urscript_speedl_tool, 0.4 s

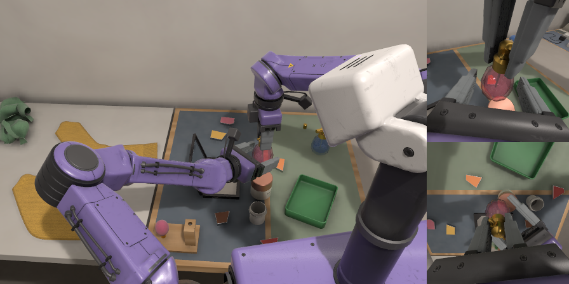R 121 701 743, 0 100 0, 11 0 -99, 27. L 118 750 740, 68 33 65, 69 0 -72, 75. Base. Camera 876, -1 69 73, 100 1 0

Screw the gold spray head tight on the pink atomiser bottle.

speedl(in_tool([0.000, 0.000, 0.000, 0.00, 0.00, 0.00]), a=5) # right
rq_move(255) # right
speedl(in_tool([0.001, 0.000, -0.048, 0.00, 0.00, 0.00]), a=5) # left
rq_move(52) # left
set_base([0.000, 0.000, 0.000])
